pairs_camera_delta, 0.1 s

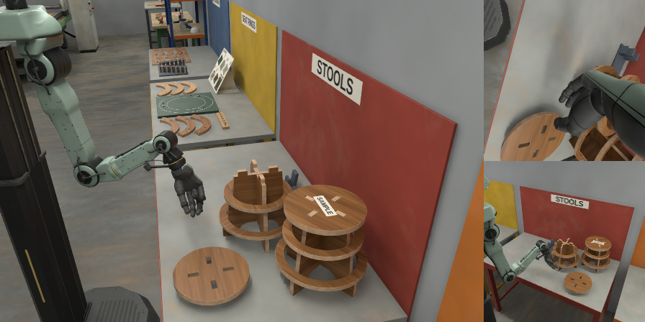R -182 178 1431, 23 90 -36, 41 25 88, 36, tips 19 29 149, 31 84 150, 8 83 150, -13 48 80. Base. Camera 976, -2 -89 -46

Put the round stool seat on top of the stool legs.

position x=-5 y=+15 z=-9 rotation rx=-4.6 ry=-7.8 rz=-1.0 grip=-1 thumb thumb_x=+0 thumb_y=+0 thumb_z=-1 index index_x=+0 index_y=+0 index_z=+0 middle middle_x=+0 middle_y=+0 middle_z=+0 ring ring_x=+0 ring_y=+0 ring_z=+0 | base forward=+0 left=+0 turn_left=+0.0
